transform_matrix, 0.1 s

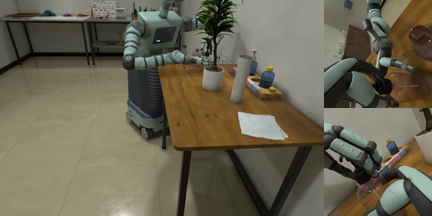R 586 31 804, 2 98 -21, 100 -2 0, 79, tips 13 -6 104, 18 85 105, 3 85 105. L 589 27 855, 35 -3 -94, 10 100 0, 42, tips 13 -12 105, 20 -67 106, 6 -67 106. Base. Camera 1457 -945 1180, -70 51 -49, 58 82 2
right matrix: -0.001 1.000 0.017 0.586 0.207 -0.016 0.978 0.031 0.978 0.004 -0.207 0.804; gripper: 0.079; thumb: 0.013 -0.006 0.104; index: 0.018 0.085 0.105; middle: 0.003 0.085 0.105
left matrix: -0.933 0.096 0.346 0.589 0.090 0.995 -0.033 0.027 -0.348 0.000 -0.938 0.855; gripper: 0.042; thumb: 0.013 -0.012 0.105; index: 0.020 -0.067 0.106; middle: 0.006 -0.067 0.106
base: 0.000 0.000 0.000

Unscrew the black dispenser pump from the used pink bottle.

right matrix: 0.000 1.000 0.018 0.586 0.207 -0.018 0.978 0.044 0.978 0.003 -0.207 0.804; gripper: 0.068; thumb: 0.013 0.000 0.104; index: 0.018 0.079 0.105; middle: 0.003 0.081 0.105
left matrix: -0.933 0.096 0.346 0.589 0.090 0.995 -0.034 0.026 -0.348 0.000 -0.938 0.855; middle: 0.006 -0.067 0.105
